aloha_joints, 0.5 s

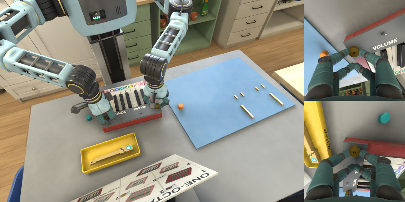R joints 94 43 -106 94 -83 71 52, 504 -165 65, 0 13 -99, -100 6 1, 16, tips 18 -15 130, 19 17 131, -19 5 127, -19 -5 127. L joints 82 7 -89 58 -94 95 -74, 527 39 67, -13 9 -99, -59 -81 0, 17, tips 19 16 131, 19 -17 131, -19 -4 127, -19 6 127. Torso joints 700. Base. Camera 922 -153 630, -57 24 -79, 45 89 -5
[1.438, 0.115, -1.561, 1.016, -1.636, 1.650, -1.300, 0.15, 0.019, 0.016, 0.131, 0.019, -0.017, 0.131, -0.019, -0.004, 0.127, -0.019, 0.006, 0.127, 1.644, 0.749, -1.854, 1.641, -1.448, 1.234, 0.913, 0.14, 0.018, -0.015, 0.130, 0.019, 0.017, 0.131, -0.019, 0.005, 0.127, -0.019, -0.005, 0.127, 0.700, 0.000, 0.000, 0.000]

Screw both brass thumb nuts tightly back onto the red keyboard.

[1.460, 0.131, -1.599, 1.072, -1.676, 1.636, -1.696, 0.02, 0.018, -0.013, 0.115, 0.019, 0.021, 0.107, -0.019, 0.022, 0.108, -0.019, -0.020, 0.109, 1.662, 0.765, -1.873, 1.669, -1.507, 1.219, 1.350, 0.01, 0.019, 0.012, 0.115, 0.018, -0.022, 0.105, -0.019, -0.022, 0.107, -0.019, 0.022, 0.107, 0.700, 0.000, 0.000, 0.000]
